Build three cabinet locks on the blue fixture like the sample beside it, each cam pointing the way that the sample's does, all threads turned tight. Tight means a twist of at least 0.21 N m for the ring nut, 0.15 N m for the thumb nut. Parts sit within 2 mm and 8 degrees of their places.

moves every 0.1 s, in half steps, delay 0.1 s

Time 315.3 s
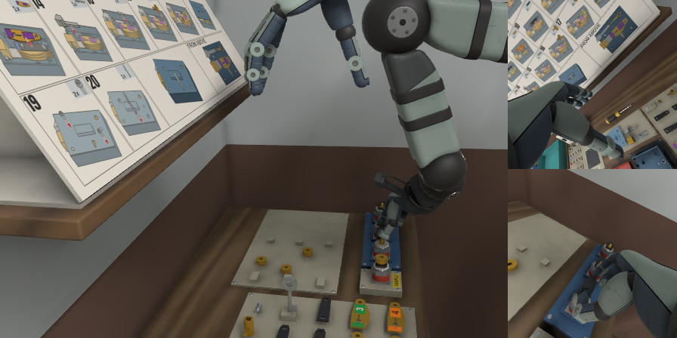C520 R556614466453588511524500597022t514515591i514561592m505536557r492535550e551514425 L514523369500600500600500492081t513510603i518411604m503411605r489410602e590459319

R464500580506500517500
R461508592504500518500
R461514592504500518500
R461522589506500520500
R465530579507502518500t499503499i501495498
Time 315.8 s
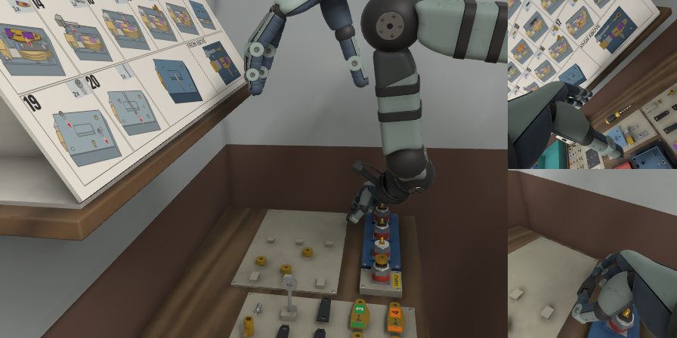C520 R545616488440579514524500597022t514515591i514561592m505536557r492535550e554515441 L514523369500600500600500492081t513510603i518411604m503411605r489410602e590459319

R478536552506502514500m500500499
R493536524503500511500t499504499i501494498
R500522506t500503499i501495498r500500499
Rt500502499
Ri500496499r500499500
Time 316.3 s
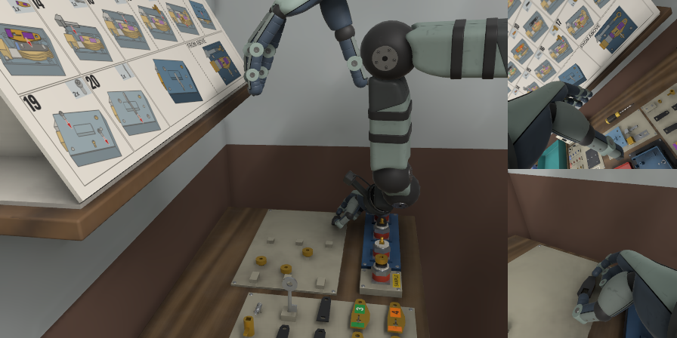C520 R540624498432572516524500597022t513515591i514561592m505536556r492535550e555527449 L514523369500600500600500492081t513510603i518411604m503411605r489410602e590459319

Rm500500501
Rr500500501
hold
R500498497
R499498496
hold
